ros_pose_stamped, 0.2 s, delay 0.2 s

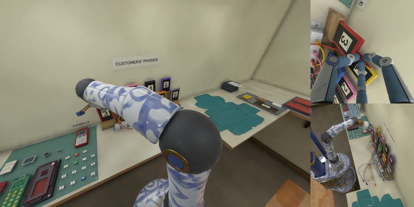R 569 169 197, 76 0 -65, 65 2 76, 8, tips 0 -16 144, 10 4 145, -10 3 145. Base. Head -26 35. Camera 19 112 515, 74 -36 -57, -44 -90 0
pose: {position: {x: 0.5694, y: 0.1694, z: 0.1970}, orientation: {x: 0.637, y: 0.648, z: 0.291, w: 0.299}}
gripper: {position: 0.0082}
thumb: {thumb_x: 0.0000, thumb_y: -0.0159, thumb_z: 0.1438}
index: {index_x: 0.0096, index_y: 0.0037, index_z: 0.1453}
middle: {middle_x: -0.0097, middle_y: 0.0030, middle_z: 0.1448}
base: {forward: 0.0000, left: 0.0000, turn_left: 0.000}
head: {pan: -0.456, tilt: 0.607}

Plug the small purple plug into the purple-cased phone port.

pose: {position: {x: 0.5589, y: 0.1693, z: 0.2059}, orientation: {x: 0.635, y: 0.651, z: 0.290, w: 0.299}}
gripper: {position: 0.0347}
thumb: {thumb_x: 0.0000, thumb_y: -0.0247, thumb_z: 0.1467}
index: {index_x: 0.0223, index_y: 0.0127, index_z: 0.1460}
middle: {middle_x: -0.0217, middle_y: 0.0127, middle_z: 0.1461}
base: {forward: 0.0000, left: -0.0001, turn_left: 0.000}
